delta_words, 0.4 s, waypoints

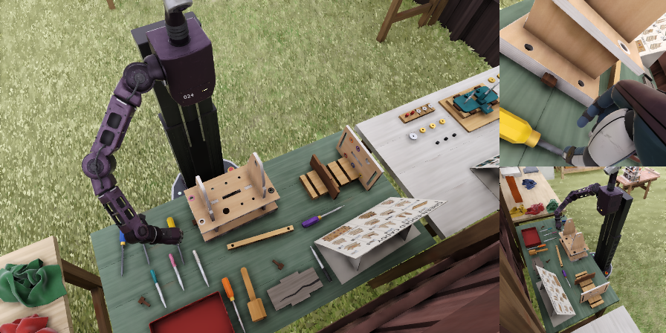R -281 1234 375, 3 100 1, 97 -3 24, 15, tips 13 20 104, 13 58 105, 5 36 62, -8 34 55, -18 33 50. Base. Camera 1300, 1 87 50, 100 -1 0

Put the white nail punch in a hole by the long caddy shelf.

R right 1 near 1 tipaway 0 open 1t500500500i500500500m500500500r500500500l500500500 B542424601
